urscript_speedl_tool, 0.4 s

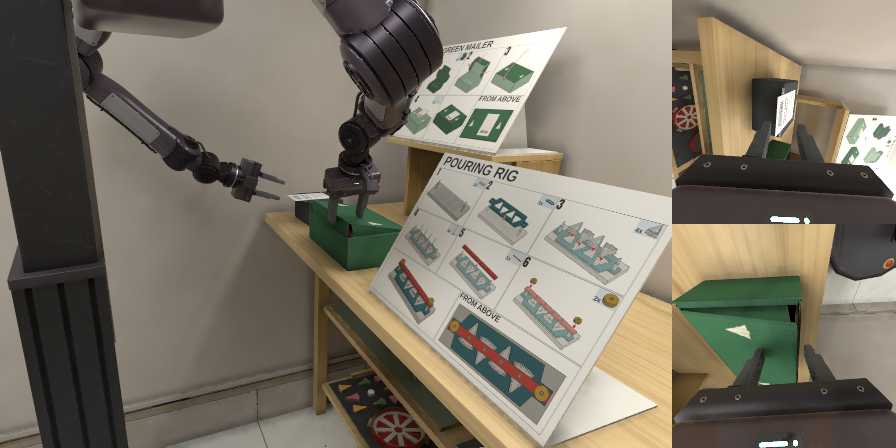R 29 248 920, -9 89 44, -91 10 -39, 57. L -161 253 1200, 85 34 41, 31 -94 14, 36. Base. Camera 357, 1 28 96, 100 -3 0

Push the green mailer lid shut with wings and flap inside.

speedl(in_tool([0.020, 0.013, 0.039, -0.17, 0.01, 0.07]), a=5) # right
rq_move(125) # right
speedl(in_tool([0.000, 0.000, 0.000, 0.00, 0.00, 0.00]), a=5) # left
rq_move(171) # left
set_base([0.000, 0.000, 0.000])
